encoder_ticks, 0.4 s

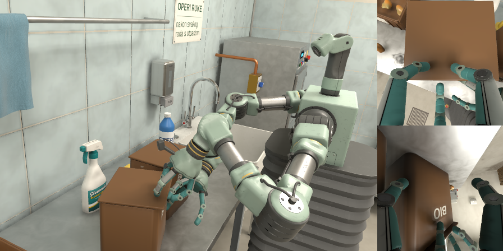R joints 85 -23 -117 76 -157 22 -167, 388 399 116, 15 82 -55, -75 46 48, 137, tips 0 -76 146, 66 38 147, -66 38 146. L joints -8 76 25 131 -154 116 -47, 392 487 225, 46 17 -87, 71 -66 25, 49, tips 0 33 147, 30 -14 147, -27 -16 147. Torso joints 463. Camera 21 1199 722, 38 -86 -34, -90 -43 8
3015,1788,714,2916,260,2302,143,137,0,-76,146,66,38,147,-66,38,146,1960,2908,2337,3537,301,3371,1509,49,0,33,147,30,-14,147,-27,-16,147,463

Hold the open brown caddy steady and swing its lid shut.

3020,1804,722,2954,244,2318,143,142,0,-82,146,71,41,147,-71,41,147,1951,2915,2358,3542,316,3395,1500,101,0,65,146,53,-36,146,-50,-29,147,463
